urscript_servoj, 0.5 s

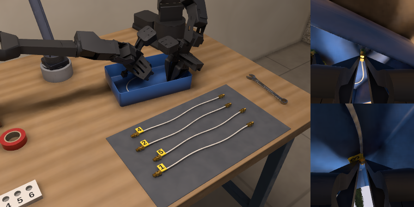R joints 73 58 48 34 34 -30, 203 230 821, -10 73 -67, -98 5 20, 9. L joints 30 6 130 35 44 -84, 295 241 821, -12 -39 -91, 99 -1 -12, 10. Camera 831 -321 1363, -56 52 -64, 67 74 1
servoj([1.2814, 1.0036, 0.8405, 0.5866, 0.5910, -0.5273]) # right
rq_move(220) # right
servoj([0.5232, 0.0965, 2.2658, 0.6035, 0.7730, -1.4669]) # left
rq_move(217) # left

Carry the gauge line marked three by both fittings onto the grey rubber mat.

servoj([1.2812, 0.9679, 0.8039, 0.5011, 0.6963, -0.4294]) # right
rq_move(236) # right
servoj([0.5238, 0.0111, 2.2068, 0.5093, 0.9168, -1.3249]) # left
rq_move(232) # left
